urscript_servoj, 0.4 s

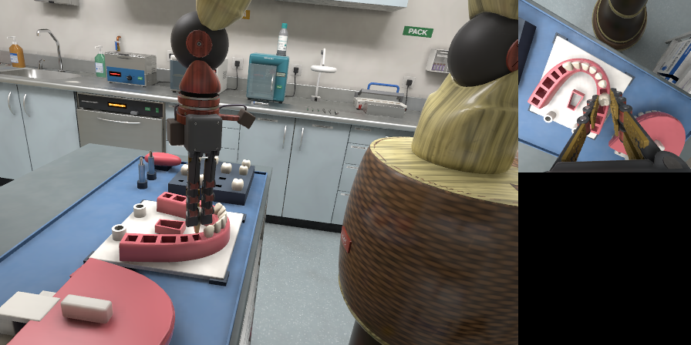R joints -6 11 41 102 -1 26 -18, 497 53 112, 0 -1 -100, -42 91 -1, 22. Torso joints 348. Base. Camera 415 565 404, -4 -92 -38, -100 0 10
servoj([-0.1122, 0.1960, 0.7123, 1.7746, -0.0149, 0.4584, -0.3072])
rq_move(212)
set_torso([0.348])
set_base([0.000, 0.000, 0.0000])

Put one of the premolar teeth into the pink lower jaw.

servoj([-0.1112, 0.2040, 0.7206, 1.7721, -0.0055, 0.4390, -0.3179])
rq_move(255)
set_base([0.000, 0.000, 0.0004])
